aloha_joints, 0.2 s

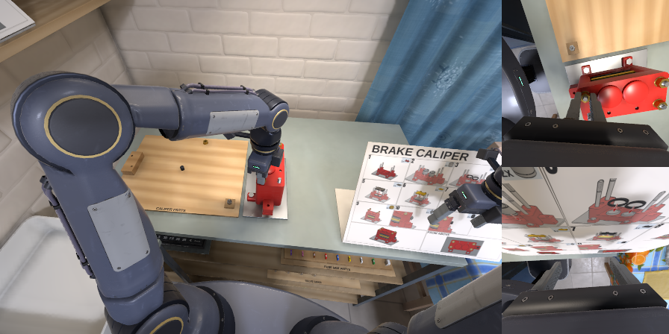R joints -32 18 -69 97 1 65 -42, 383 -420 967, 0 1 -100, 12 -99 -1, 92. L joints -29 27 0 98 -19 67 119, 421 59 965, 0 0 -100, 99 -16 0, 16. Torso joints 452. Base. Head 12 50. Camera 48 15 1461, 62 13 -77, 20 -98 0
[-0.506, 0.467, -0.005, 1.704, -0.333, 1.163, 2.071, 0.15, -0.557, 0.317, -1.212, 1.692, 0.018, 1.132, -0.738, 0.84, 0.452, 0.000, 0.000, 0.000, 0.203, 0.878]

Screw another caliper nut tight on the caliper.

[-0.444, 0.468, 0.076, 1.706, -0.368, 1.172, 1.682, 0.00, -0.557, 0.317, -1.212, 1.692, 0.018, 1.132, -0.738, 0.84, 0.452, 0.000, 0.000, 0.000, 0.203, 0.878]
